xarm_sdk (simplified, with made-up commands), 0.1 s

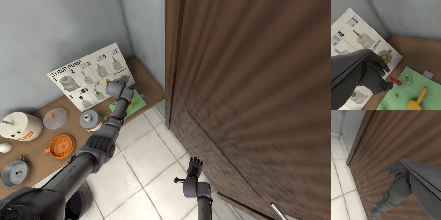R 250 -147 689, -1 -10 -99, 100 -10 0, 96, tips 15 -12 123, 26 105 124, 5 106 125, -16 106 122, -40 102 103. L 605 385 858, 0 0 -100, -89 -46 0, 26, tips 15 -26 125, 22 -68 126, 5 -67 126, -11 -40 66, -27 -37 59. Base. Camera 214 14 1705, 35 9 -93, 24 -97 0
right.set_servo_cartesian([250.4, -146.8, 689.0, 179.8, 5.8, 84.4])
right.set_gripper_position(850)
right.move_thumb(15.0, -12.1, 123.1)
right.move_index(25.9, 105.4, 124.4)
right.move_middle(5.0, 106.3, 125.3)
right.move_ring(-16.1, 106.2, 121.7)
right.move_little(-39.7, 102.0, 103.2)
left.set_servo_cartesian([605.4, 385.2, 858.3, 179.8, 0.1, -62.4])
left.set_gripper_position(231)
left.move_thumb(14.7, -26.2, 124.5)
left.move_index(22.3, -67.5, 125.6)
left.move_middle(5.0, -67.0, 125.5)
left.move_ring(-11.3, -40.0, 65.7)
left.move_little(-27.0, -37.4, 59.2)
base.move(0.0, 0.0, 0.0)

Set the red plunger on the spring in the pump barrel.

left.set_servo_cartesian([605.3, 385.4, 854.8, 179.8, 0.1, -62.4])
left.set_gripper_position(215)
left.move_thumb(14.7, -28.1, 124.6)
left.move_index(22.3, -65.5, 125.6)
left.move_middle(5.0, -65.1, 125.5)
left.move_ring(-11.4, -40.0, 65.7)
left.move_little(-27.3, -37.5, 59.1)
base.move(-0.1, 0.1, 0.0)
